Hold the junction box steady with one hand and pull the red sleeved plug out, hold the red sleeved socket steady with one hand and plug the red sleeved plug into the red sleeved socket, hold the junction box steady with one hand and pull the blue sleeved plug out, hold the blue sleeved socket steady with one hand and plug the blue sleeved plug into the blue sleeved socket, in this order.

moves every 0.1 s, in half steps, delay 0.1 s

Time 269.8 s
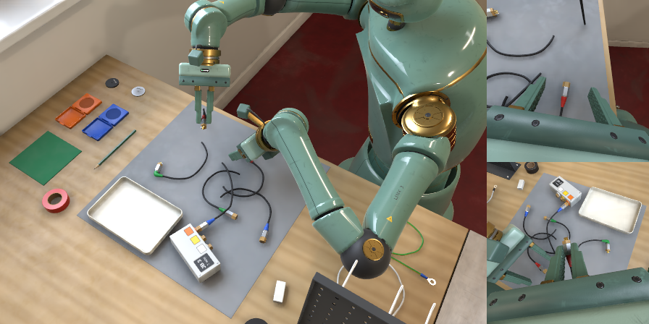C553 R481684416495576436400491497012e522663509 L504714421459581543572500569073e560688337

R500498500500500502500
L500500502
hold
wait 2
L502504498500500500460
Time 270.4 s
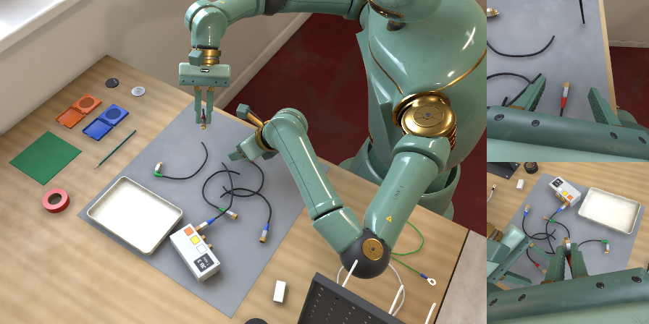C553 R480684416494576436401490497012e522663509 L504714421459581543572500569073e560688337

L504510498500498500460
L504516498500498500460
L504520498500500502487
L502520500
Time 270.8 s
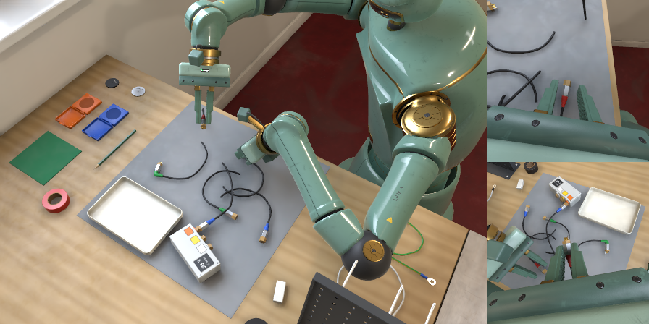C553 R480684416494576436401490497012e522663509 L504717421459581542572500570031e560689337

L500518500
L500514500
L502508498
L502502500
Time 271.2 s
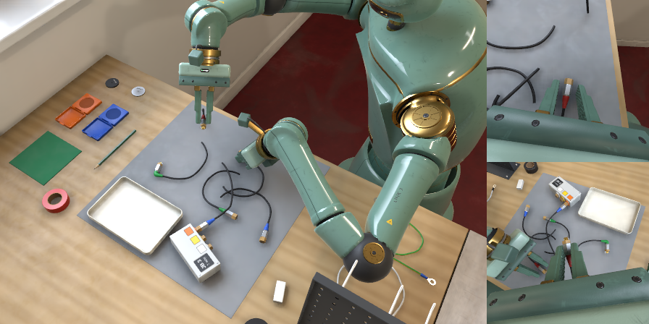C553 R480684416494576436401490497012e522663509 L504721421459581543572500569030e562691336

hold
hold
L502500500500500500471
hold
hold
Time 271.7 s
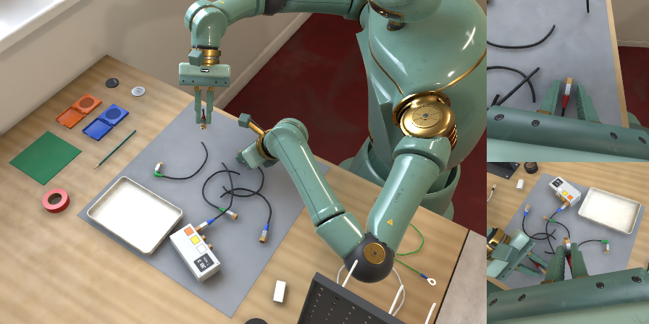C553 R480684416494576436401490497012e522663509 L504721421459580543572500569015e562691336

hold
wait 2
L500492498
R502500502 L498478500
R504500510500496502500 L498458502500502498500
